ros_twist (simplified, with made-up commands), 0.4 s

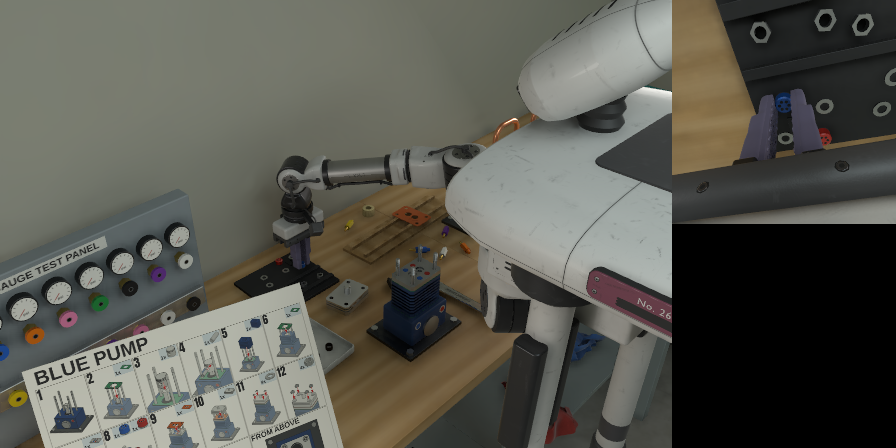R 828 -41 846, 0 0 -100, -3 100 0, 14. Base. Camera -176 713 1751, 64 -55 -54, -67 -74 -3

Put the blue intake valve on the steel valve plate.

twist: {linear: {x: -0.017, y: -0.002, z: 0.057}, angular: {x: 0.00, y: 0.00, z: 0.09}}
gripper: {position: 0.009}
cmd_vel: {linear: {x: 0.000, y: 0.000}, angular: {z: 0.000}}
